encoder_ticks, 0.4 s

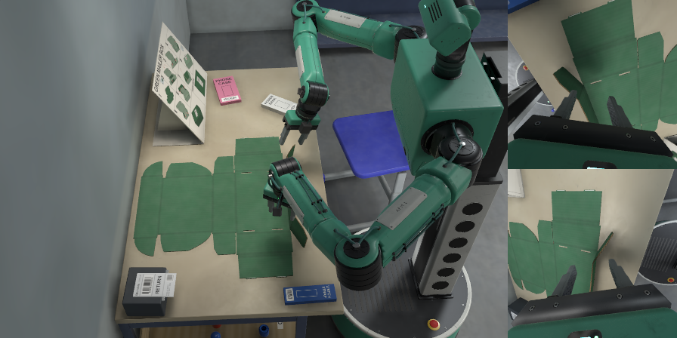R joints 84 43 -99 133 -121 84 -13, 457 -136 132, 32 1 -95, -91 -27 -31, 63. L joints 88 46 -100 116 84 -74 134, 509 161 122, 3 -11 -99, 89 -45 7, 60. Torso joints 688. Base. Camera 593 1193 1441, 0 -68 -74, -100 3 -3
3008,2534,925,3563,675,3000,1905,63,3048,2568,913,3370,3006,1208,3575,60,688,0,0,2048

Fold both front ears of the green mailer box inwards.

3008,2608,913,3528,795,2959,1720,60,3060,2639,853,3539,2850,1166,3754,60,689,0,0,2048
